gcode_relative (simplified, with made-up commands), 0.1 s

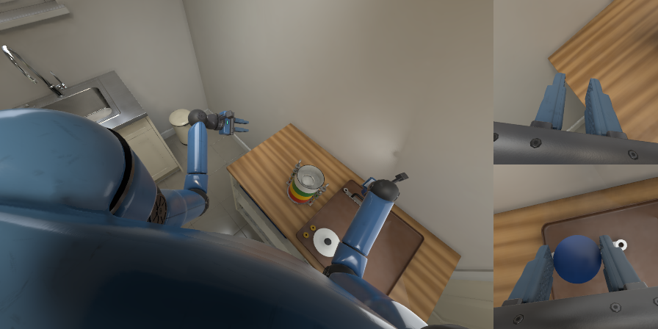R 589 -355 1031, 52 -28 -81, -47 -88 0, 54. L 603 265 1139, 60 -63 -50, -78 -32 -53, 26. Base. Camera 92 27 1754, 46 21 -86, 41 -91 0

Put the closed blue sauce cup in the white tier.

T1 G91 G1 X-4.6 Y19.1 Z12.9 A0.0 B0.0 C1.8 S51.5
